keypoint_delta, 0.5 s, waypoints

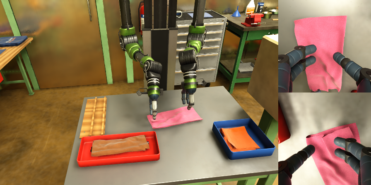R 50 658 815, 0 96 -26, -1 26 96, 34, tips 0 -26 146, 12 25 146, -12 25 146. L 223 626 848, 0 100 0, 10 1 -100, 30, tips 0 24 146, 12 -23 147, -12 -23 147. Base. Camera 1560, -2 54 84, 100 4 0

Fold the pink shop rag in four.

R542485505511516537493497548t500498500i500502500m500502500 L511515528506501494494501507t500504500i500496500m500496500 B500500500
